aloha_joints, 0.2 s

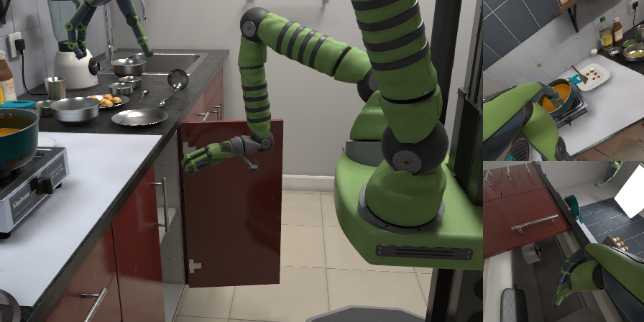R joints 12 58 -28 121 -50 -91 -39, 617 -339 715, 83 -3 -56, 41 73 55, 22, tips 15 23 147, 23 59 144, 6 60 144. L joints -21 14 -1 87 -35 52 29, 648 173 1181, 0 0 -100, -100 0 0, 118, tips 15 27 141, 23 -110 144, 6 -110 144. Torso joints 395. Camera 283 1194 1363, 10 -92 -37, -99 -11 -1
[-0.365, 0.253, -0.017, 1.514, -0.618, 0.916, 0.500, 1.00, 0.015, 0.027, 0.141, 0.023, -0.110, 0.144, 0.006, -0.110, 0.144, 0.210, 1.015, -0.494, 2.117, -0.877, -1.593, -0.676, 0.18, 0.015, 0.023, 0.147, 0.023, 0.059, 0.144, 0.006, 0.060, 0.144, 0.395]

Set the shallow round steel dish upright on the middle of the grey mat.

[-0.365, 0.252, -0.017, 1.514, -0.618, 0.916, 0.500, 1.00, 0.015, 0.027, 0.141, 0.023, -0.110, 0.144, 0.006, -0.110, 0.144, 0.230, 0.785, -0.430, 2.250, -0.803, -1.564, -0.442, 0.19, 0.015, 0.022, 0.147, 0.023, 0.060, 0.144, 0.006, 0.059, 0.144, 0.395]
